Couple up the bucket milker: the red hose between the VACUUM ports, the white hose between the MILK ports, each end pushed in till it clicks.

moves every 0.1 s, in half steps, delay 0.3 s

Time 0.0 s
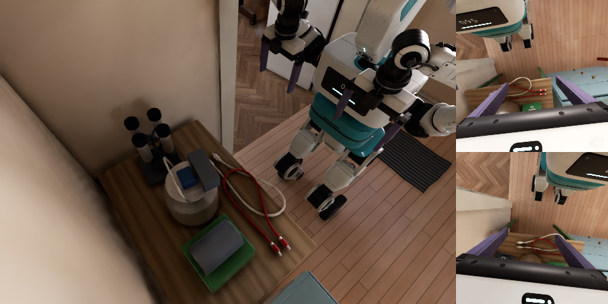C556 R543660434500600500561500421128e536611507 L591649368500600500561500421128e660605349

hold
B503500494
B511500479
B520499462
L494502500 B526499449
R496502501 B528499446
R500500503 B525499452
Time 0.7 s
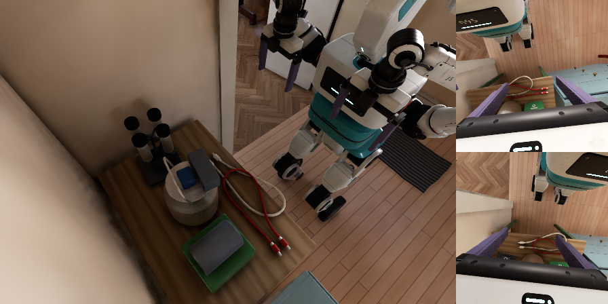C556 R540660436500600500558500419128e536611508 L586649368500600500558500418128e656605347

B517499467
B507500485
R504498499
L504498499
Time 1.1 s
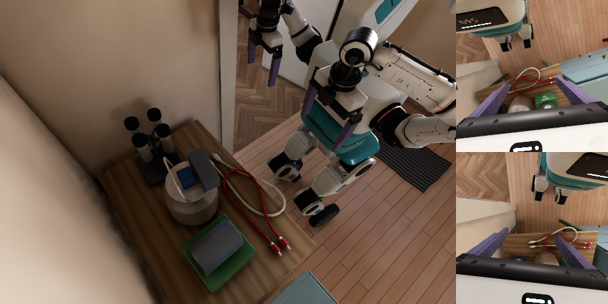C556 R529660445500600500545500411128e537611516 L564649370500600500545500411128e630605339

hold
hold
hold
hold
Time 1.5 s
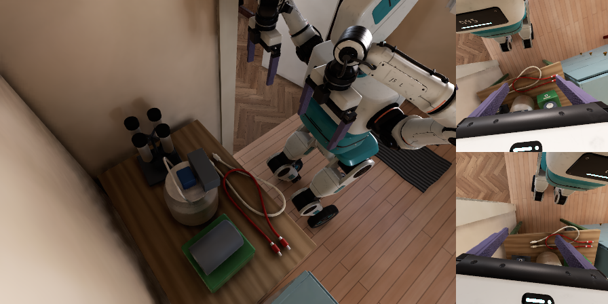C556 R529660445500600500544500410128e537611518 L563649371500600500544500410128e626605338

L499514496498494501484e496508490
L498534491496486501460e493516480
L494560484493474501460
L492582478491462502460
L492596473490456504500e496524474
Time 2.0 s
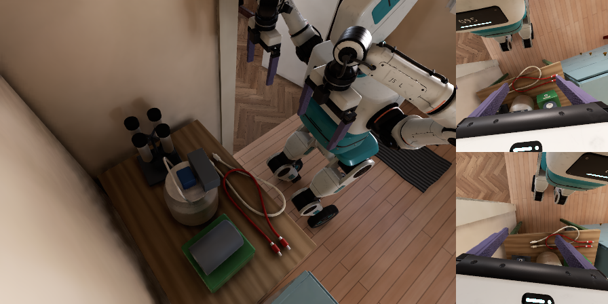C556 R529660445500600500544500410128e537611518 L563649371500600500544500410128e626606337

L491600468490454504460e490526474
L488600465490454504460e488518484
L487598461488454505460e483520483
L487596455487454503460e475528477
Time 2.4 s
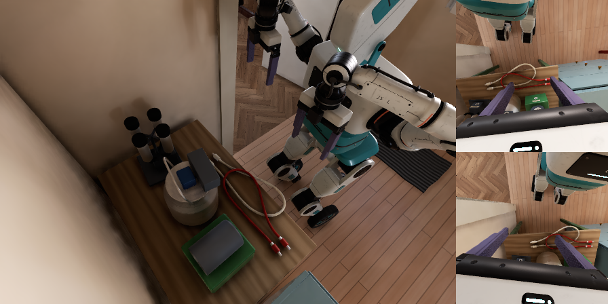C556 R529660445500600500544500410128e537611518 L561667366500600493567495426088e625610332

L486594451488454505500
L484590448488454505461
L484588445487454503500e464538481
L483586441487454503500e460560469
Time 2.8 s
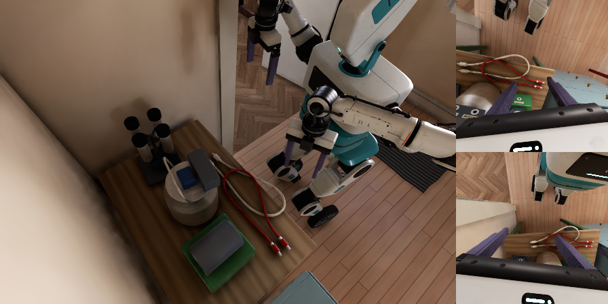C556 R529660445500600500544500410128e537611518 L559689357501599484588491454071e621615328

L482584436488454505500e464566468
L479580433488454505500e466564474
L478576432488454505500e466566476
L476574430488454505500e466558485
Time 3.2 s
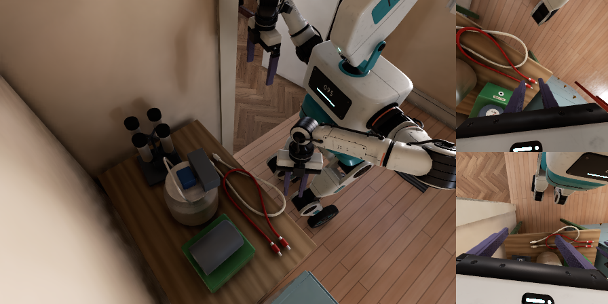C556 R528660445500600500544500410128e537611518 L555708345506597476599491488032e613624323

L475572429488454505500e467558489
L475568432487456503500e468560494
L476562436488460505500
L481544453490470504500
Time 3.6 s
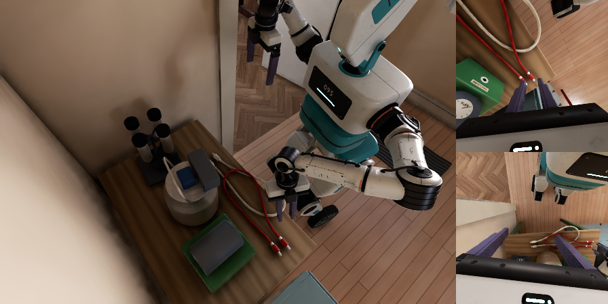C556 R529660445500600500544500410128e537611518 L551724333512595472598493520032e606638319

L488526471494482502500
L494510487
hold
L498500501498500501500
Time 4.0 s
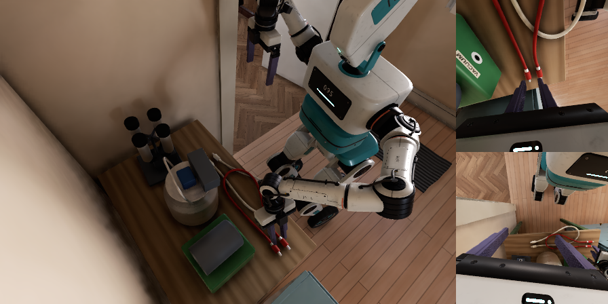C556 R528660445500600500544500410128e537612518 L546739317521593469585498552032e599648318

L498500501
hold
hold
L500510497500500500497
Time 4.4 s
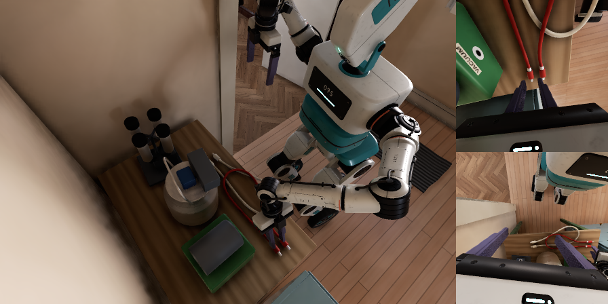C556 R529660445500600500544500410128e537611518 L545740316521593469584500555032e598649319

L499522496e500520494
L500538494500498500500e496538493
L501546492500496500500e498536494
L499546493e494524500
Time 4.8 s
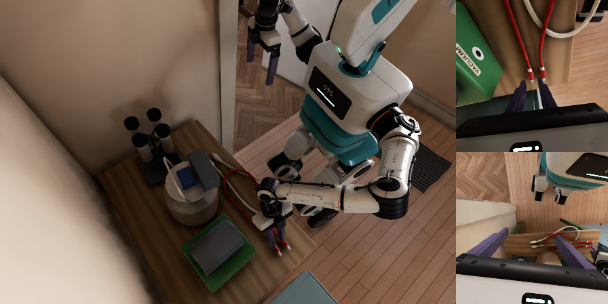C556 R529660445500600500544500410128e537611518 L545741316521593468584500555032e598650319

L499538496501498502500
L499524498
L500514500
hold
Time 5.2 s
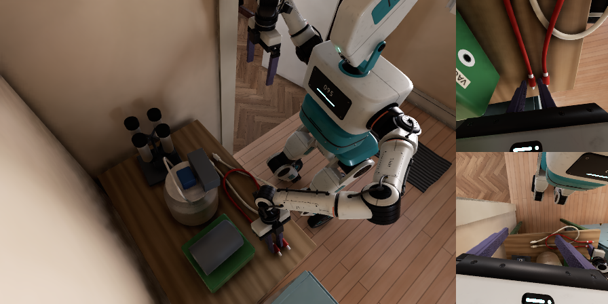C556 R528660445500600500544500410128e537611518 L545750314522593469582500557029e596657318

hold
L500500500500500500471
hold
hold
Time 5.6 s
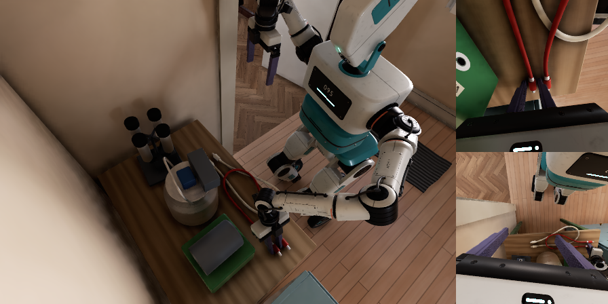C556 R529660445500600500544500410128e537611518 L545754314521593470582500557029e596659318

hold
hold
hold
hold
hold
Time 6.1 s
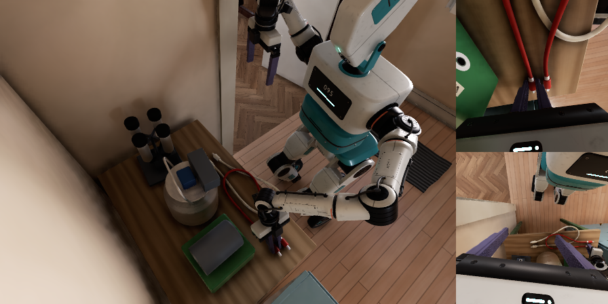C556 R529660445500600500544500410128e537611518 L545754314521593470582500557018e596659318

R495502486497498503478 L500490500
R491504465494494505460 L500476500
R484508439492488509460 L500460497498504501500
R477512416488484513460e490490453 L501452492500510503500
R474516400485482516500e491490447 L498460483501522504500
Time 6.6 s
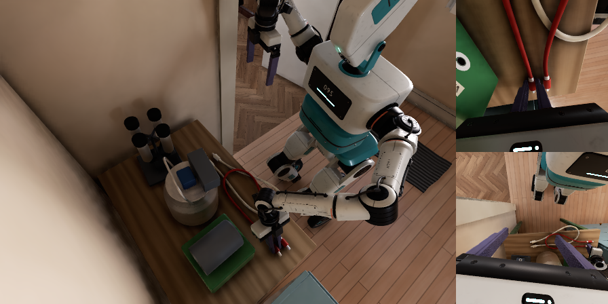C556 R528660444499600499545499411128e537611517 L545753314521593470582500557018e596658318

R473518393483480517460e488494444 L497474479502538509500
R475520392483480517460e488498444 L488490489502552511500
R478522392483480517460e488502444 L480498507505562514500
R478526392482480519460e488506447 L471500528505566514500
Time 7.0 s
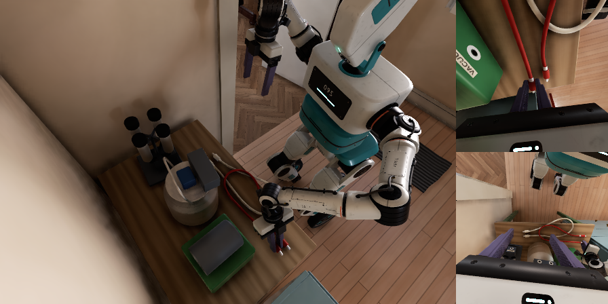C556 R524663427491599491554497416088e535609507 L544744312516593468587502550018e601654316

R478528392480480517471e488508447 L466500543504564517500
R479530396482480516500e488512447 L465500551504564517500
R479532396483480517500e490514445 L465500554506566516500
R480534395482480519500 L465500554506566516500
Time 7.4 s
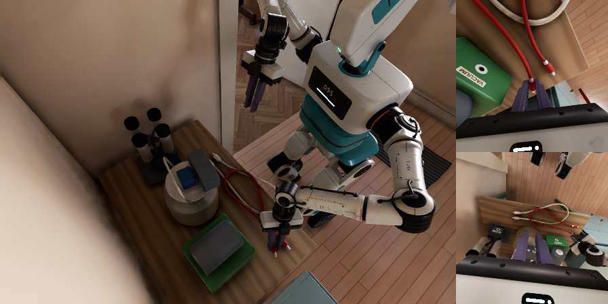C556 R519667407482596480565496424019e532610494 L541743312496595468599509514018e612652311

R482534394482480519500 L468500555506564516500
R482534397482480519500 L467500550506560516500e523510493
R482534397480480517500 L466498540505554514500e513506497
R480534395482480516500 L465498520502540511500
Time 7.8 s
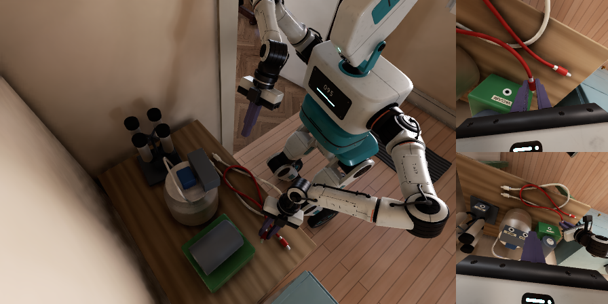C556 R514675381474589463578497437000e530613481 L533743325468593482589523461018e619654309

R480532395483480517500 L465500499501524507500
R480528395482480519500e501534438 L472500490503512503500
R480526395482480519500 L482498489
R480524395482480519500 L491498492
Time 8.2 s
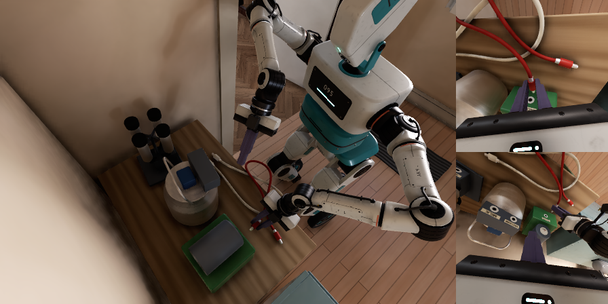C556 R511682362471582450585499448000e528620468 L526743333455589498567532433018e622656308

R480524395483480517500
R480522398483480517500
R481522405483482514500
R485530428486488512500
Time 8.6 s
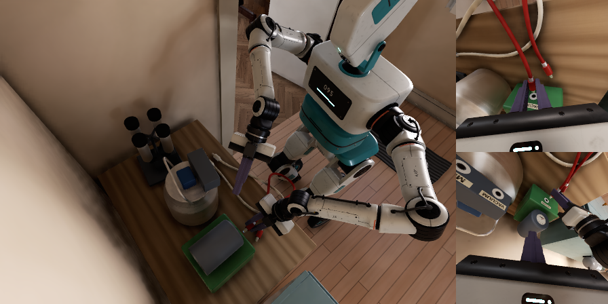C556 R506689336469570435593506463000e528629454 L521742331453588503560535428018e620657308

R489534454489492509500
R494528478
R495522494
R497512500
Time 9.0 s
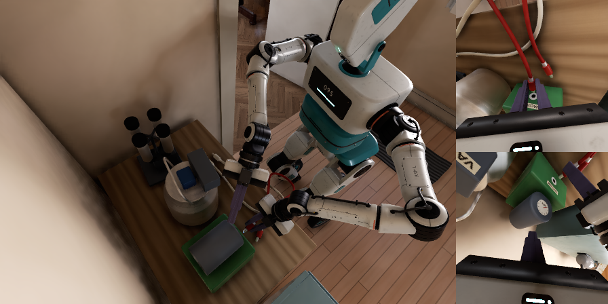C556 R503695317472560425596513474000e529644441 L521743331453588503561535428018e620657308

hold
hold
R496510498 L496500498
R493520498 L492500497498500501500
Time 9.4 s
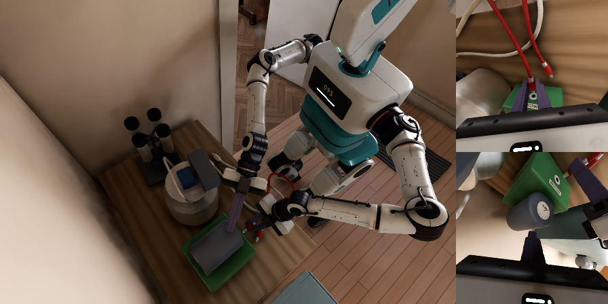C556 R502700314472557423596514475000e530648439 L521743331453588503561535428018e620657308

R493524498 L488500495
R497520500 L486500491
R500520500 L489500491
R501526502 L489500491
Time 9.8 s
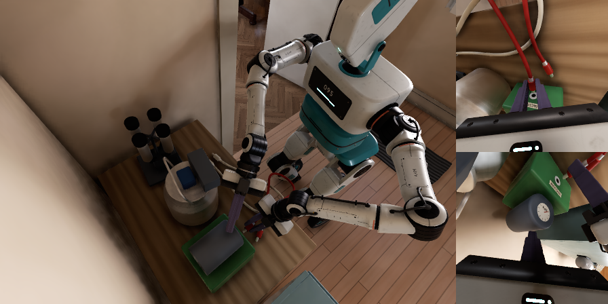C556 R501701313472557423596514475000e529649439 L520742331453588503561535428018e619657308

R503534500 L489500491
R506538500 L487502488
R506540500 L480502483498500501500
L475500477
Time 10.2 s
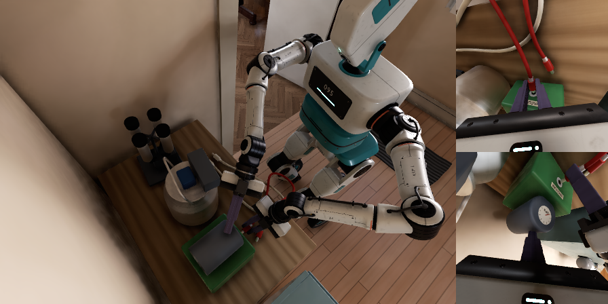C556 R500703313471556422596514475000e529650439 L518742329453588503560535428018e618658308

L468500472498500504500
L467500471497498505500
R507540499 L471500472
L475498477
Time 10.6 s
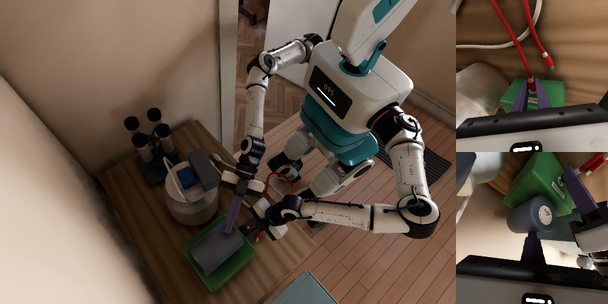C556 R500703313471554421596515475000e529651439 L516743327453588502560534428018e615658309

Le494496502
hold
hold
R504528499 L485500486497498505500
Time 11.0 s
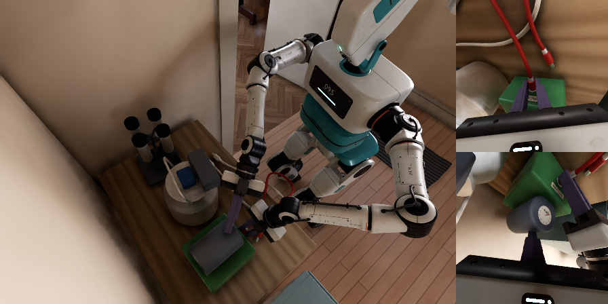C556 R500703314471554421596515475000e529651439 L514743326454589503560534428018e614659309

R504516499 L496500495498498504512
R504502499 L499500498
R506490500 L499498498
R504480502 L503490497
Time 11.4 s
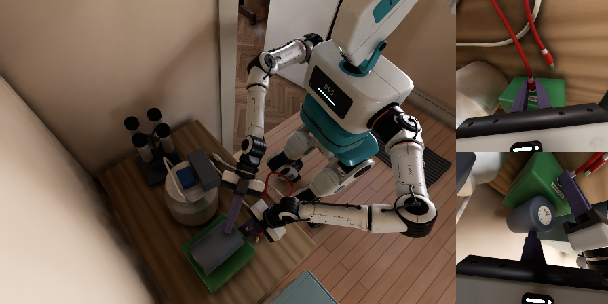C556 R500703314471554421596515475000e529651439 L514743326454589503560534428018e614658309

R501472504 L509482498
R502458509 L520472501499498498500
R502442509 L531466502496492495500e524476497
R502428509 L544478504492478491500e513468502
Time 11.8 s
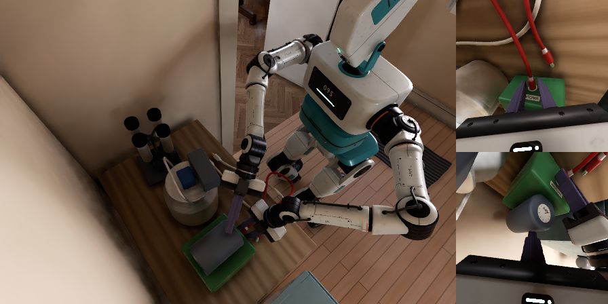C556 R501702313472557423596514475000e529649439 L514742326453588502560534428030e616658309

R504426505 L550498509487466485500
R500442500 L553514512483458480500
R499464498 L553520512481456482500
R500484500 L542518509485464486500
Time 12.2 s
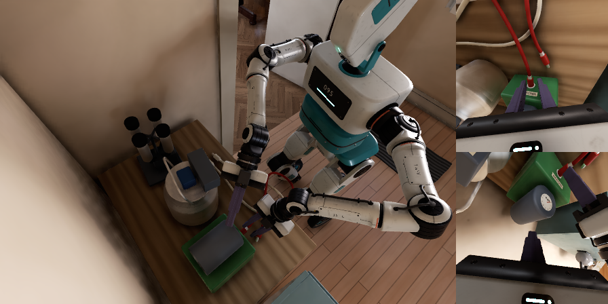C556 R501691315472557423596514475000e529644441 L519736326454589498564532430030e620653309

L527512506491476489500
L513508502
hold
hold
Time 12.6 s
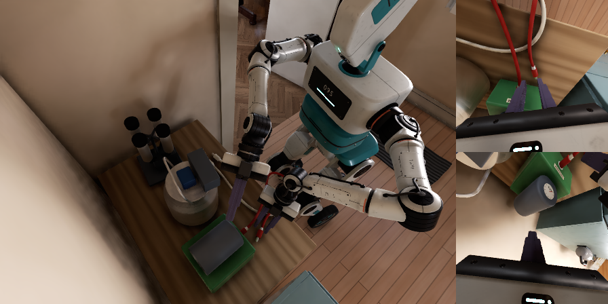C556 R501680315472557423596514475000e530641442 L531739328469592475585515450030e612649312

hold
hold
L499510498500498500497
L497522497500498500497
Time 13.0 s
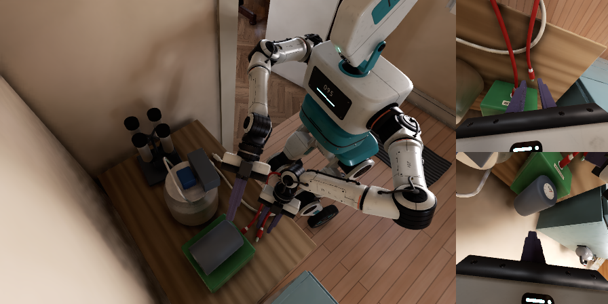C556 R502680315472557423596514475000e530641442 L533740329475592471589511456030e610649313

L493538495
L492548494
L493546495500502500500e486536499
L496538498
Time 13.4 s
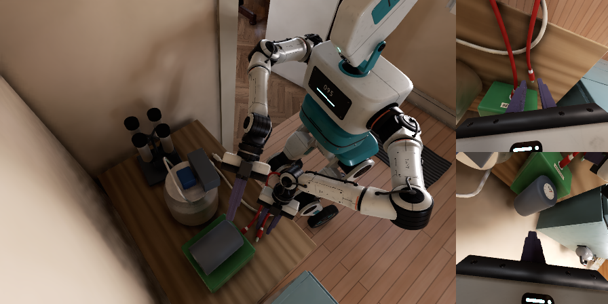C556 R501680315472557423596514475000e530641442 L533743328475592471590511457027e609650313

L499526498
L497514500
hold
hold
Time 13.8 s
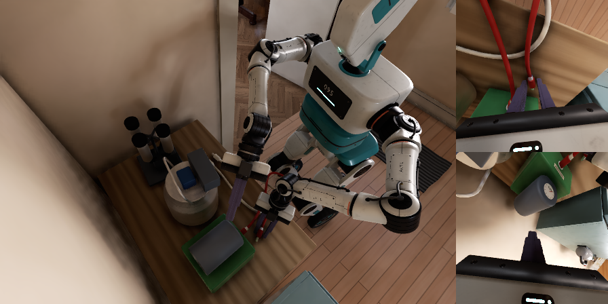C556 R501680315472557423596514475000e530640442 L531752327475592471589510456027e606657312

L501500502500500500473
hold
L500500500
hold
hold
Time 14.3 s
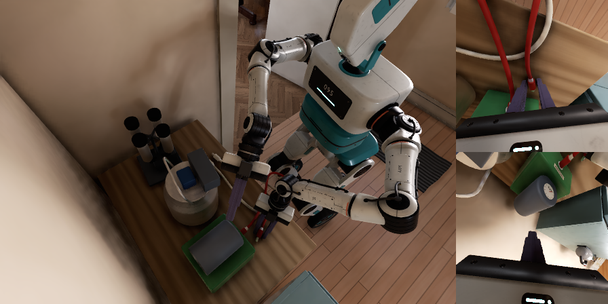C556 R502680315472557423596514475000e530641442 L531753327475592471589511456027e606658313

hold
hold
hold
R492500512503504495500 L500488500
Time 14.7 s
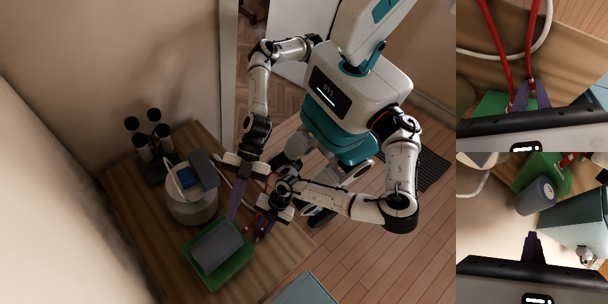C556 R501680315472557423596514475000e530641442 L531753327475592471589510456018e606658313

R481502530505510488500 L500474500
R466502556506516476500 L497454505500502500500
R456506578508522467500e473484545 L493440514499504498500
R451504593511528461500 L481432533496512498500
R454504599513530460500 L472430553496522498500e477460520
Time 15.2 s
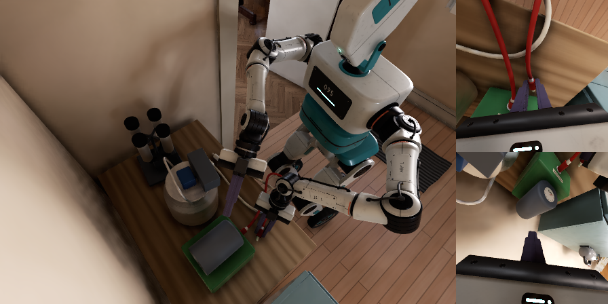C556 R499681320472561426595508471000e529640443 L531750327475592471589511456018e607657312

R456506602513528460500 L464430568494528500500e469458525
R460506604514528458500 L459432575494530500500e463462530
R463504604514530458500 L458434579494530500500e461464534
R463504601514530458500 L458432579494532500500e462462539
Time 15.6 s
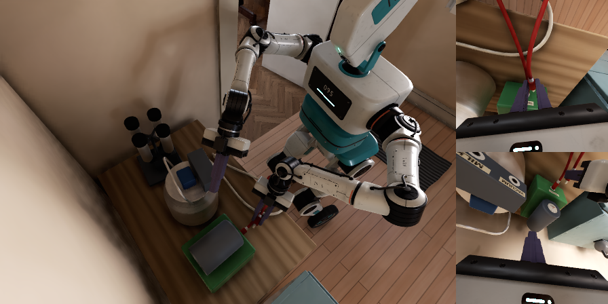C556 R490681337476572435588488454000e523637454 L528737334473592471585509448018e605650314

R458506595513528460500 L458432579494532500500
R453510583511526461500 L456432578494532500500
R460522561509520471500 L457434575493530498500
R473532539505512482500 L457440567493526498500
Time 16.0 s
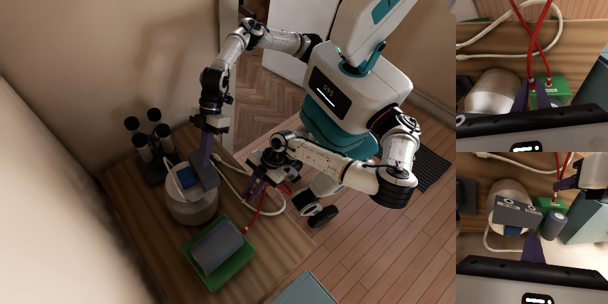C556 R481682360487583446568468434000e518636465 L519722351466591474570506429018e597641322

R487530519503506492500 L455456542496520498500
R495522507 L455472518497514500500
R500512497 L465488499
L475496493e495498507
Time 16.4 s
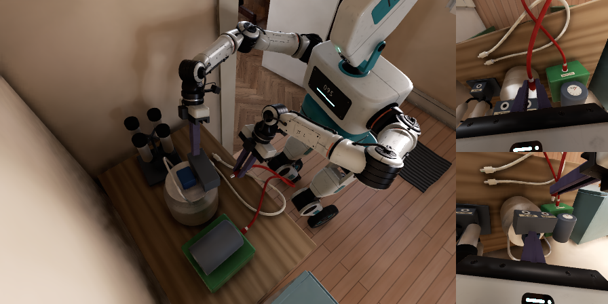C556 R473687374499588452549459423000e515640468 L508706369462590478551500414018e589635331

R500500500 L486498493
hold
hold
hold
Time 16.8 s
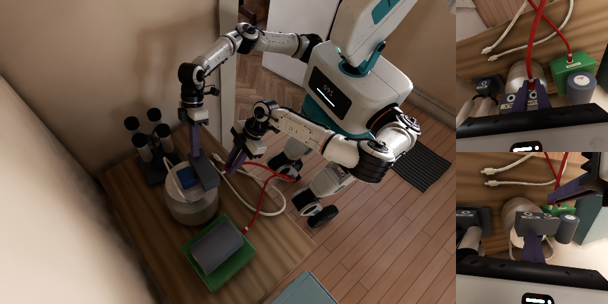C556 R473690374499588453549459423000e514642468 L501704369461590479548500412018e585635335

hold
hold
hold
R497510500 L497500500
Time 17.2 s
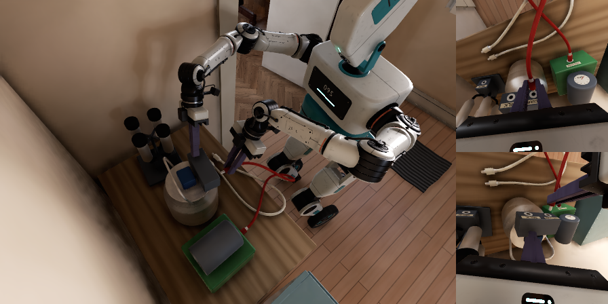C556 R473689374499588453549459423000e514642468 L501704369461590479548500412018e585635336

R496520501 L494500500500502500500
R496524501 L489500496
R497522500 L486500493
R500522500 L486500493
R500530500 L488502492
R500538500 L488502492
